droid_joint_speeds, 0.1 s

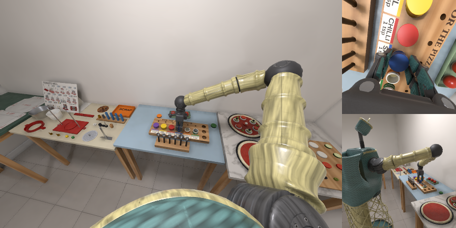R joints 117 56 40 114 -87 -60 -5, 656 -343 77, 1 0 -100, 82 -57 1, 45. Torso joints 704. Base. Head -24 41. Camera 127 -36 740, 69 -31 -66, -41 -91 0

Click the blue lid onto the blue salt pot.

[-0.09, -0.03, -0.04, -0.05, -0.05, 0.10, 0.00, 0.70, -0.001, 0.000, 0.000, 0.00, 0.00, 0.00]
